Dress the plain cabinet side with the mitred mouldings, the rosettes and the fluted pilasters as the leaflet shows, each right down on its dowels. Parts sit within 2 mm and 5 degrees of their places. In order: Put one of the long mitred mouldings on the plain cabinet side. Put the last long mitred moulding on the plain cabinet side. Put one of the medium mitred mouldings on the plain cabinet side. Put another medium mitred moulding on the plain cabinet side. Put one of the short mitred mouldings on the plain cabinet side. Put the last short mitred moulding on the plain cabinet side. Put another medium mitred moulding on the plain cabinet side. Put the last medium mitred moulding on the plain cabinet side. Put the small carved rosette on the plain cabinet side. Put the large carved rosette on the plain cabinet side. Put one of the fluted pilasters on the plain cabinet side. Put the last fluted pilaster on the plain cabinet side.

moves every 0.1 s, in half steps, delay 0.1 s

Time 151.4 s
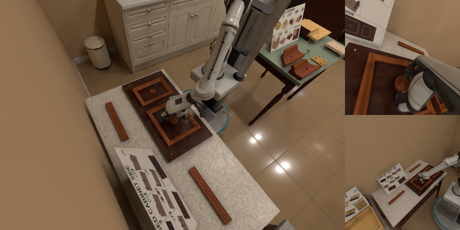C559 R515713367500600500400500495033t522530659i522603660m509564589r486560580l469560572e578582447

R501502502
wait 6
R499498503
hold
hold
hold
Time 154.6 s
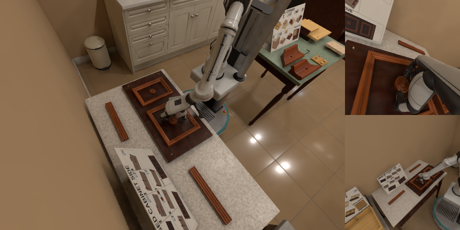C559 R514716368499600500400499495033t522530659i522603660m509564589r486560580l469560572e577583445

R503502501
R501504502502500499500
hold
hold
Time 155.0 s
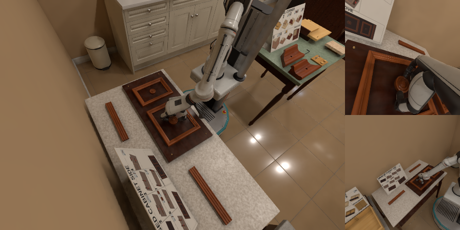C559 R514716367499600500400499495032t522530659i522603660m509564589r486560580l469560572e577583445

R501502502t500506499i501493498r499501499
R501500502t500502500i500497500r500501500
R501496502t500500501i500500501r500499500
R501492502t499499502i500501503r500499500
R501488502t497499504i499502504
R501482502498500501500t499498505i499502505
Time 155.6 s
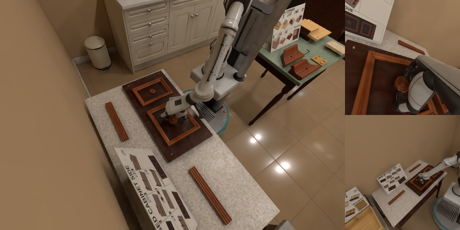C559 R514716367499600501400499495034t521529660i522604662m509564589r486560580l469560572e577583445

R501474502497500503500t499498505i499502506
R502466499493500505500t501499503m500499505r500499502l501498503
R507462491485498511500t501500502i500501502m500497510r500499505l500498504
R514464481478496516500t501499501m500497511r500499505l501497508
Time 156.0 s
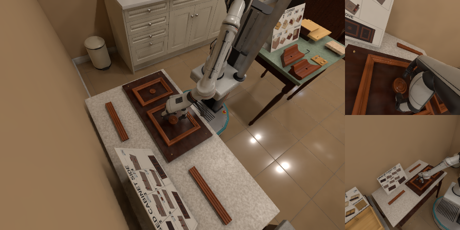C559 R514711367497600498400497495038t520526666i521608669m509564589r486559580l469559573e579581449

R522468465472494521500t501498501m500499510r500499509l500499505
R528472449468494522500m500500507l500500504
R536476432466492521500r500499506l500500502
R541480417465488519500l501500502
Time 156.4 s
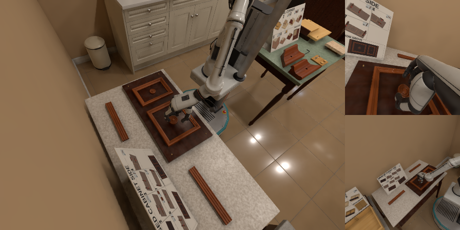C559 R518703358484596478402482493038t521525667i521608669m509561603r486557590l469557580e582580453

R546486404466486517500m500501501r500500503l501500502
R549488395470486515500l501500502
R551490389477486512500l500499502
R550492387482484508500
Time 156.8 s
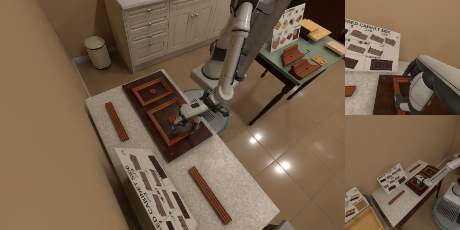C559 R526699340476587457405469491039t521525668i521608669m509562605r486557593l469557582e584582444

R550496387487484505500l501499501
R550498387493486505500
R549500386501486502500
R547502386507486501500
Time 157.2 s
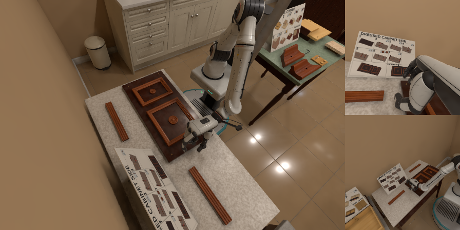C559 R539698312476580445409462484039t521525668i521608669m509562605r486557594l470556584e586588429

R547504386515486500500
R548506388521486498500
R542506399523486497500
R536506415525488498500
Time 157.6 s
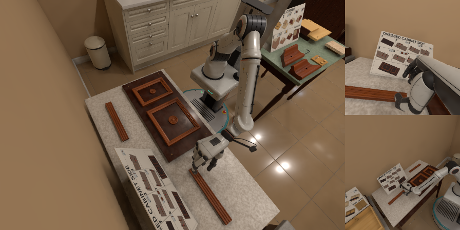C559 R549700287481586453411465471039t521525668i521608669m509562605r486557594l470556584e588597416

R528506429527490497500
R525510437527490497500
R520512446527492497500
R519514453526492495500
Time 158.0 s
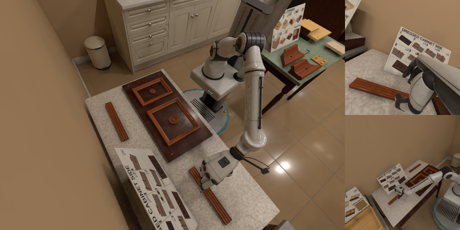C559 R556702272485594470413473458039t521525668i521608669m509562605r486557594l470556584e589609404

R517516462524494496500
R511518474521496498500
R508520483516496497500
R503522492510498498500
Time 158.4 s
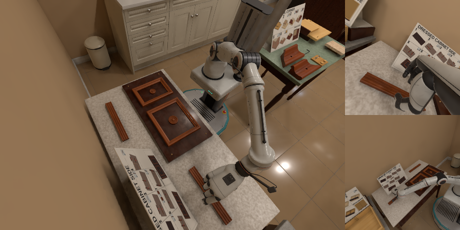C559 R560707264488599489414484451039t521525668i521608669m509562605r486557594l470556584e590625393

R502524499
R501522502
R501514502
R499508503500500500500
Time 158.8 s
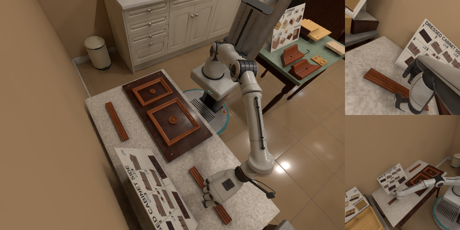C559 R561712263489599493415487450039t521525668i521608669m509562605r486557594l470556584e590631390

hold
hold
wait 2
R502506504500498500500t500502496i500497495
R502516506499498498500t501505491i501495491
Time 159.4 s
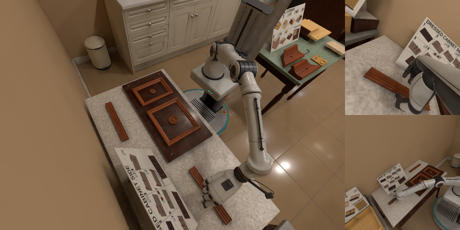C559 R560713263489599494415487450039t521525668i521608669m509562605r486557594l470556584e590632390

R502520504t501505491i501496491
R499516503t502504491i502496492
R501516502t500501500i500499500
R502514504t500503501i500497500m500500498r500500498l500500499
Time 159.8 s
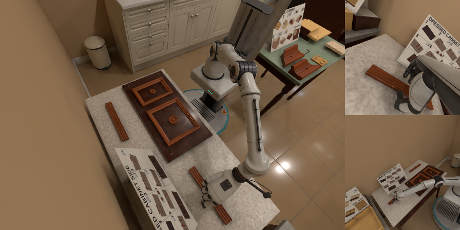C559 R561717263490599494415488449030t523531657i523602659m509562605r486557594l470556584e590632389

R502512504t500501500i500501500m499500500r499500500l500500501
R499508503t500502500i501497497m500500499r500500499l500500499
Rt500504499i501495497m500500496r500500496l500501497
Rt501500497i500499498m500500501r500500501l500500501
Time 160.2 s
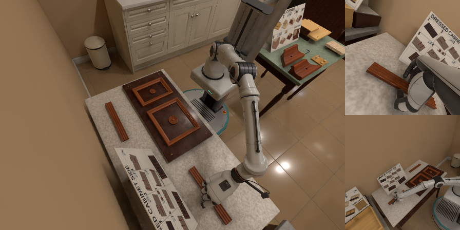C559 R561721263490599493415488449028t523533657i523601658m509562604r486557594l470556584e590634389

Rr500500501l500500502
Rl500500502
Rt500500499i500497501l501500500
Rt501506500i501495500
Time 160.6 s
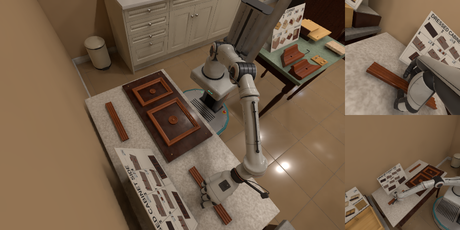C559 R561721263490599493415488449027t524533654i523600656m509562605r486557594l469556585e590634389

Rt501507500
Ri501495500
Rt499498500i500495500
Rt499499500i500498500
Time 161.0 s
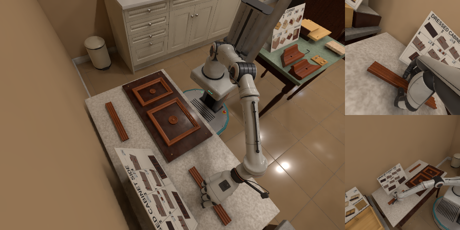C559 R561721263490599493415488449019t524538654i524595656m509562605r486557594l470556584e590634389

Rt500505498i501495497m500500497r500500497l500500498
R502498504t501512496i501491495m500499495r500500496l500500496
Rt502513496i502489495r500500496l501500496
Rt502514496i502488496m500500495r500500496l501501496
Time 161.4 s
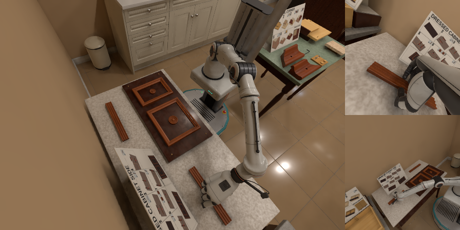C559 R561721263490599493415488449018t524538654i525592655m509562603r486557591l470556582e590634389

Rm500500496r500500496l501501496
Rm500500496r500501496
Rm500500496r500501496l500501497
Rm500500496r500501496l500501497
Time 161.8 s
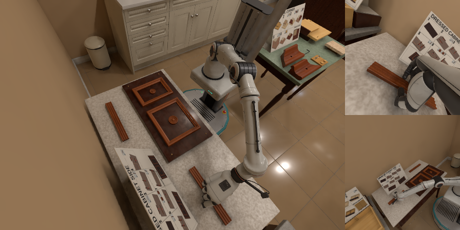C559 R561721263490599493415488449017t524539655i525592656m509562598r486557587l470557578e590633389

R499492503m500500496r499501496l500501497
R499484503m500500496r499501497l500501497
R499470503
R500456504500502500500m500502498r500502498l500501498
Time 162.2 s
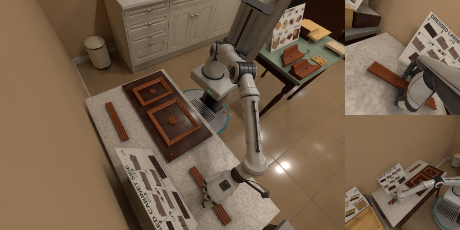C559 R561720263490599493415488449017t524539655i525592656m509562592r486558581l469558574e590633389

R497436514500508500500
R492426527500516500500
R480430550500534500500m500501499r499502499
R472446573502550499500
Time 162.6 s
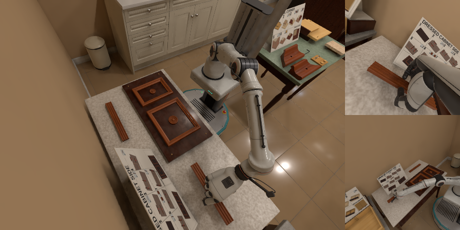C559 R560708266490599493412488454018t524539655i525592656m509563590r486560580l469559572e590628391

R468464583503558501500
R467474586503558501500
R466486588504560500500
R465490587504560500500
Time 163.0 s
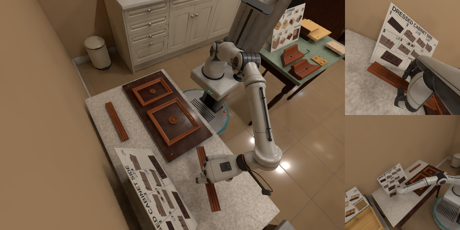C559 R553699282489599497401488492018t524539655i525592656m509564589r485561579l469559572e590623394

R466494584504560500500
R465496587504560500500
R467498586504560500500
R465500587504560500500
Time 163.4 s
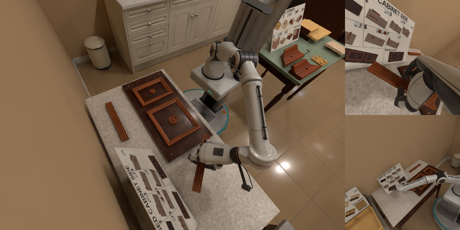C559 R546698300489599502407489535018t524539655i525592656m509564589r485561579l469559572e586622394

R465504587506560499500
R464506585506558499500
R469512576504554500500
R475518565504544500500
